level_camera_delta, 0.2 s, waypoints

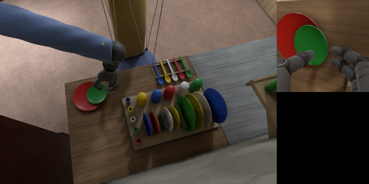R -191 849 393, -28 96 -9, 92 29 25, 39, tips 0 -31 177, 15 30 178, -15 30 178. Base. Camera 927, 1 92 39, 100 -1 0

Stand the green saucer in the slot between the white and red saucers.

R495523497500500500488t500506500i500494500m500494500 B500500500
